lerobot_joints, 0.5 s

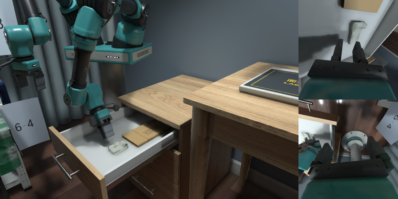R joints -24 60 107 -42 28 64, 585 20 751, 0 0 -100, 0 -100 0, 94. L joints 11 75 101 68 -50 76, 510 310 540, 20 51 -84, 31 78 55, 30. Camera 1087 784 1011, -83 -39 -40, -42 91 -3
{"right_j1.pos": -23.7, "right_j2.pos": 60.1, "right_j3.pos": 107.0, "right_j4.pos": -42.4, "right_j5.pos": 27.7, "right_j6.pos": 64.0, "right_grip.pos": 100, "left_j1.pos": 10.5, "left_j2.pos": 75.1, "left_j3.pos": 100.8, "left_j4.pos": 67.6, "left_j5.pos": -50.5, "left_j6.pos": 76.1, "left_grip.pos": 32}

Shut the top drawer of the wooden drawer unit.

{"right_j1.pos": -23.7, "right_j2.pos": 60.1, "right_j3.pos": 107.0, "right_j4.pos": -42.4, "right_j5.pos": 27.7, "right_j6.pos": 64.0, "right_grip.pos": 100, "left_j1.pos": 18.9, "left_j2.pos": 66.8, "left_j3.pos": 98.7, "left_j4.pos": 86.0, "left_j5.pos": -27.7, "left_j6.pos": 49.2, "left_grip.pos": 47}
